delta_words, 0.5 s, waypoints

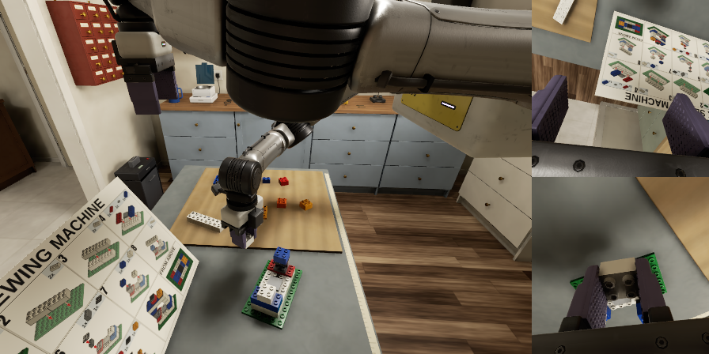R -54 442 471, 0 100 0, 57 0 82, 31. L -191 107 461, 0 100 0, 3 0 -100, 94. Base. Camera 549, 0 50 87, 100 0 0

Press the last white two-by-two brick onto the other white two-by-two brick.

R right 45 up 2 near 101 ccw 12 close 30 L right 0 B500500500
